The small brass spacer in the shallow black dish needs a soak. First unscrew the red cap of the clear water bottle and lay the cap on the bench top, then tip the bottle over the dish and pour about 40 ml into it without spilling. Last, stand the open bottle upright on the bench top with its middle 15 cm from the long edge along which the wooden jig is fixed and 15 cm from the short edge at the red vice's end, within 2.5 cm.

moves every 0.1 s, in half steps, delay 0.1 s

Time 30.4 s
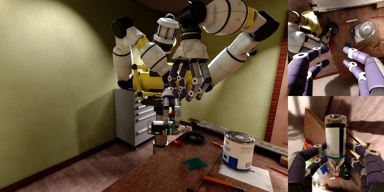C511 R538581437491576436508564576065t530456734i529546734m471546734r471455734e465433512 L551531412500600500547500412054t529540735i529461735m471461734r471540735e660445458

hold
hold
hold
hold
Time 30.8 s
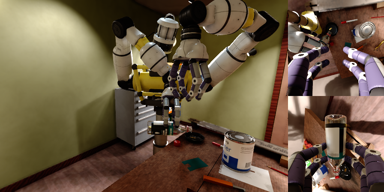C511 R538581437491576436508564576065t530456734i529546734m471546734r471455734e465433512 L551531412500600500547500412054t529540735i529461735m471461734r471540735e660445458

hold
hold
hold
hold
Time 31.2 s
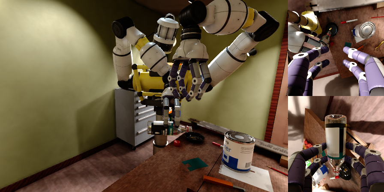C511 R538581437491576436508564576065t530456734i529546734m471546734r471455734e465433512 L551531412500600500547500412054t529540735i529461735m471461734r471540735e660445458

hold
hold
hold
hold
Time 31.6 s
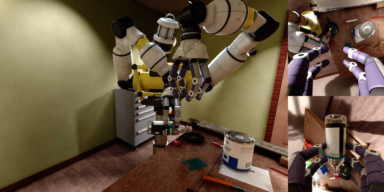C511 R538581437491576436508564576065t530456734i529546734m471546734r471455734e465433512 L551531412500600500547500412054t529540735i529461735m471461734r471540735e660445458

hold
hold
R500496500501500503500
hold
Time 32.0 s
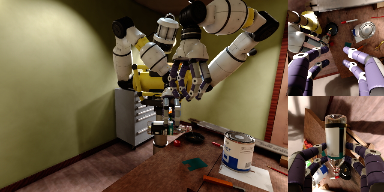C511 R538581437491577436508564576065t530456734i529546734m471546734r471455734e465433512 L551531412500600500547500412054t529540735i529461735m471461734r471540735e660445458

hold
hold
hold
hold
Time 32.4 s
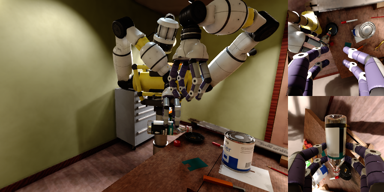C511 R538581437491577437507564576065t530456734i529546734m471546734r471455734e465433512 L551531412500600500547500412054t529540735i529461735m471461734r471540735e660445458

R502498501499500502500
hold
hold
hold
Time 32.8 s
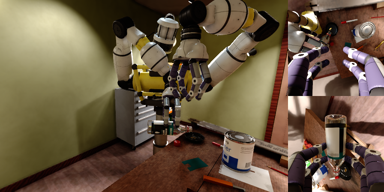C511 R538581437490577436507564576065t530456734i529546734m471546734r471455734e466433512 L551531412500600500547500412054t529540735i529461735m471461734r471540735e660445458

R499498502
hold
hold
R500498500
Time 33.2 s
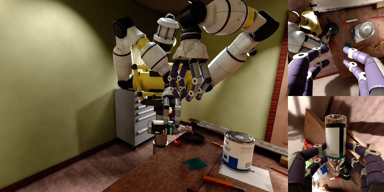C511 R538581438490577436507564576065t530456734i529546734m471546734r471455734e466433512 L551531412500600500547500412054t529540735i529461735m471461734r471540735e660445458

hold
hold
hold
hold
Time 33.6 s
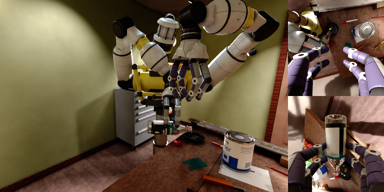C511 R538581437490577436507564576065t530456734i529546734m471546734r471455734e466433512 L551531412500600500547500412054t529540735i529461735m471461734r471540735e660445458

hold
hold
hold
hold
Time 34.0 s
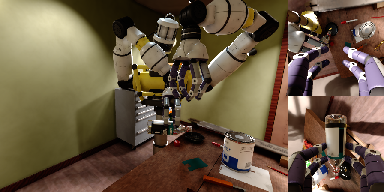C511 R538581437490577436507564576065t530456734i529546734m471546734r471455734e466433512 L551531412500600500547500412054t529540735i529461735m471461734r471540735e660445458

hold
hold
hold
hold
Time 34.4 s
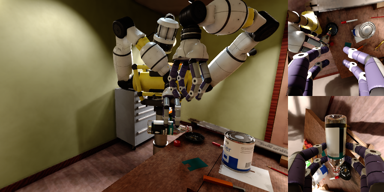C511 R538581437490577436507564576065t530456734i529546734m471546734r471455734e466433512 L551531412500600500547500412054t529540735i529461735m471461734r471540735e660445458

hold
hold
R498504499500500496500
R496506500499500491500
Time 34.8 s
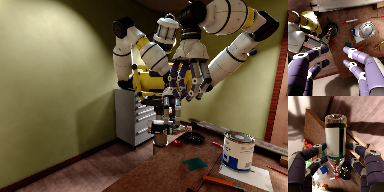C511 R538581437491577436508564576065t530456734i529546734m471546734r471455734e465433512 L551530412500600500547500412054t529540735i529461735m471461734r471540735e660445458

R493498502500500485500
R495486502498500482500
R495476502497500480500
R496474500498500478500e432496508
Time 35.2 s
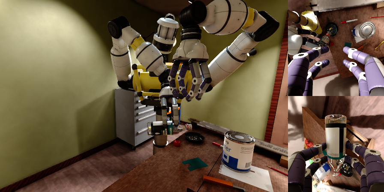C511 R538579438502576435517564575065t530456734i529546734m471546734r471455734e454432512 L551530412500600500547500412054t529540735i529461735m471461734r471540735e660445458

R496474500500498478500e431500507
R496476500500500478500e430504503
R498476499498500478500e434510500
R499476497498500478500
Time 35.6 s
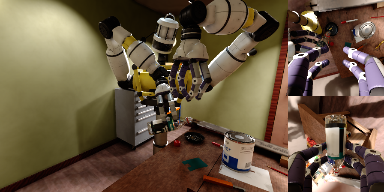C511 R538573437515574434528561574064t530456734i529546734m471546734r471455734e438434512 L551530412499600500547500412054t529540735i529461735m471461734r471540735e660445458

R493482480498500482500
R486488460498500482500
R479490434499500476500
R468486417496500471500
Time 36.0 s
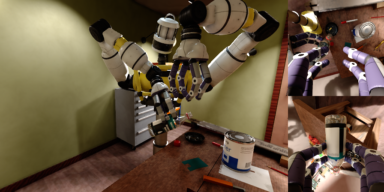C511 R536570429527569433538556574064t530456734i529546734m471546734r471455734e421442509 L551531412499600499547500412054t529540735i529461735m471461734r471540735e660445458

R465484409496500466500
R464484406497500464500
R464486404495500464500e383610482
R466486405494500466500e393618484
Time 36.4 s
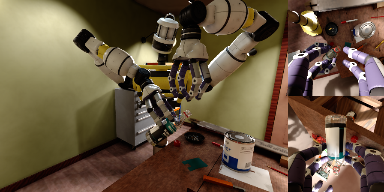C511 R531567412542561433549547573064t530456734i529546734m471546734r471455734e401456505 L551531412500600499547500412054t529540735i529461735m471461734r471540735e660445458

R466488405494500466500e401630483
R464486404494500465500e411634487
R464486404493500463500e421642488
R466488407493500463500
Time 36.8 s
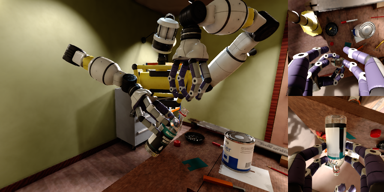C511 R524563389558545432561533572064t530456734i529546734m471546734r471455734e378487501 L551530412500600499547500412054t529540735i529461735m471461734r471540735e660445458

R467488408493502463500
R468488406493502463500
R469488404493502463500
R471488409492502465500
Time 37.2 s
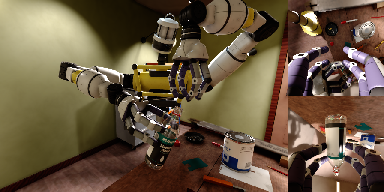C511 R518560371566530431567519572064t530456734i529546734m471546734r471455734e371507499 L551530412500600499547500412054t529540735i529461735m471461734r471540735e660445458

R473490416494504466500
R475494421493504467500
R480504436493502474500
R486518449494504478500
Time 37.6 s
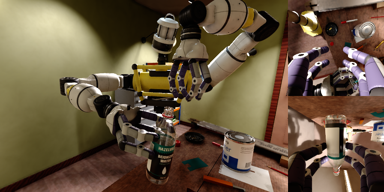C511 R512559352571511431569504572064t530456734i529546734m471546734r471455734e372537496 L551531412500600499547500412054t529540735i529461735m471461734r471540735e660445458

R493528467495504485500
R498534484497504492500
R501526496
R503520499
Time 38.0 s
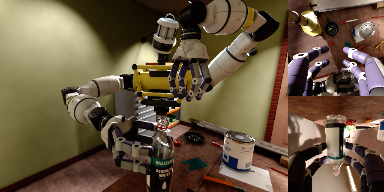C511 R511565347571505430570500571064t530456734i529546734m471546734r471455734e374552496 L551531412500600500547500412054t529540735i529461735m471461734r471540735e660445458

R502514501499502497500
R502508501
R502504501
R502504501
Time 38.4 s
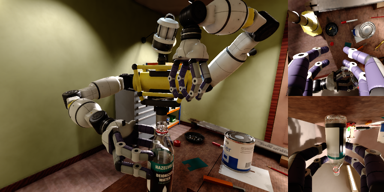C511 R511568347571504429571500571064t530456734i529546734m471546734r471455734e375557496 L551531412500600500547500412054t529540735i529461735m471461734r471540735e660445458

hold
R500504500
hold
hold
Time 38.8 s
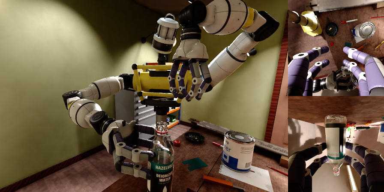C511 R511568347571504429571500571064t530456734i529546734m471546734r471455734e375557496 L551530412500600500547500412054t529540735i529461735m471461734r471540735e660445458

R500500500
hold
hold
hold
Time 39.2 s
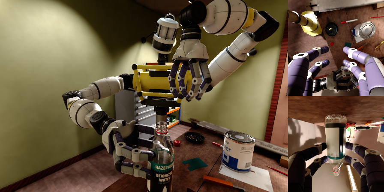C511 R511568347571504429571500571064t530456734i529546734m471546734r471455734e375557496 L551531412500600500547500412054t529540735i529461735m471461734r471540735e660445458

hold
R500500500
hold
hold
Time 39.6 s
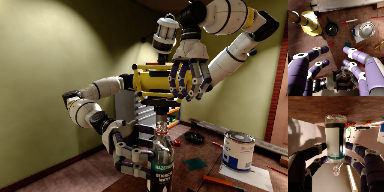C511 R511568347571504429571500571064t530456734i529546734m471546734r471455734e375557496 L551531412500600500547500412054t529540735i529461735m471461734r471540735e660445458

Ri500473493m500473493r500526494
Rt500509498i500487497m500487497r500512497
Rt500499500i500500501m500500501r500499500
Rt500498500i500502500m500502500r500498500
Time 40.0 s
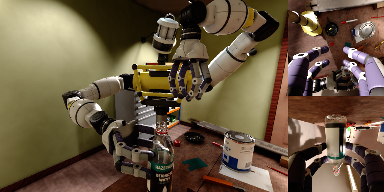C511 R511568347571504429571500571065t530455734i529546734m471547734r471455734e375557496 L551531412500600500547500412054t529540735i529461735m471461734r471540735e660445458

Rt500496500i500504500m500504500r500496500
Rt500489500i500511499m500511499r500489500
Rt500484500i500515499m500515499r500484500
Rt500489500i500511500m500510500r500489500
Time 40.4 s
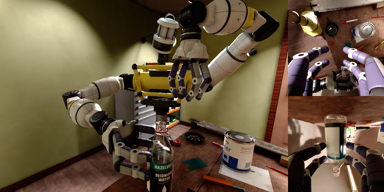C511 R511568347571504429571500571082t530446734i529554734m471555734r471447734e375557496 L551531412500600500547500412054t529540735i529461735m471461734r471540735e660445458

Rt500496500i500504500m500504500r500495500
hold
Rt500499500i500501500m500501500r500498500
R496500505t500495500i500504500m500504500r500496500
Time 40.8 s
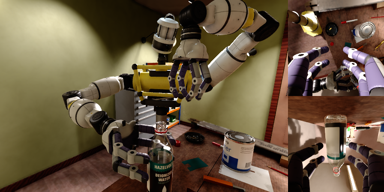C511 R511568347571504429571500571097t530439734i529562734m471562734r471439734e375557496 L551531412500600500547500412054t529540735i529461735m471461734r471540735e660445458

R487500512
R473498524
R462496537
R456494545
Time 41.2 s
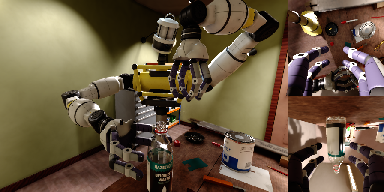C511 R506567352570504429571500570105t530434734i529565734m471565734r471435734e369557501 L551531412499600500547500412054t529540735i529461735m471461734r471540735e660445458

R454492546
R457492543
R464494537
R471496530
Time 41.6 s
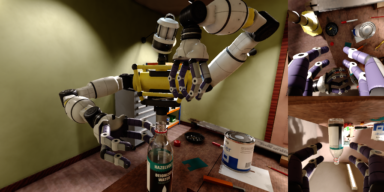C511 R498566361570504429571500570106t530434734i529565734m471565734r471435734e362557509 L551531412499600500547500412054t529540735i529461735m471461734r471540735e660445458

R479498520
R487498510
hold
R500500500
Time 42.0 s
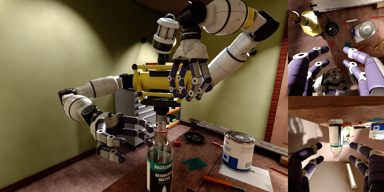C511 R494565365570504429571500570106t530434734i529565734m471565734r471435734e358555514 L551531412500600500547500412054t529540735i529461735m471461734r471540735e660445458

hold
hold
hold
hold
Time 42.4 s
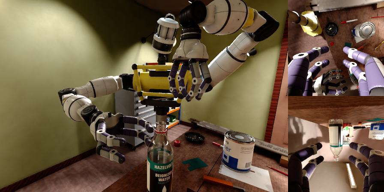C511 R494565365571504429571500571106t530434734i529565734m471565734r471435734e357555514 L551531412500600500547500412054t529540735i529461735m471461734r471540735e660445458

hold
hold
hold
hold
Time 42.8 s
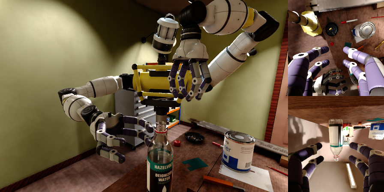C511 R494565365571504429571500571106t530434734i529565734m471565734r471435734e358555514 L551531412500600500547500412054t529540735i529461735m471461734r471540735e660445458

hold
hold
hold
hold
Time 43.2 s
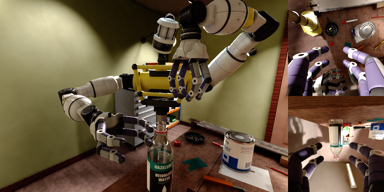C511 R494565365571504429571500571106t530434734i529565734m471565734r471435734e358555514 L551531412500600500547500412054t529540735i529461735m471461734r471540735e660445458

hold
hold
hold
hold
